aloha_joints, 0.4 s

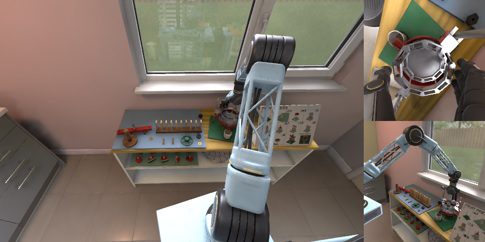R joints 32 46 -1 87 1 47 -41, 697 -403 161, 0 1 -100, 99 13 0, 152, tips 0 -94 175, 30 88 178, 0 88 178, -30 87 178. Torso joints 507. Camera 17 180 919, 66 -19 -72, -28 -96 0
[0.559, 0.803, -0.010, 1.521, 0.017, 0.820, -0.712, 1.00, 0.000, -0.094, 0.175, 0.030, 0.088, 0.178, 0.000, 0.088, 0.178, -0.030, 0.087, 0.178, 0.507]

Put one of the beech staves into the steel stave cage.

[0.559, 0.781, -0.010, 1.517, 0.016, 0.848, -0.712, 1.00, 0.000, -0.097, 0.173, 0.030, 0.094, 0.177, 0.000, 0.095, 0.176, -0.030, 0.095, 0.176, 0.506]
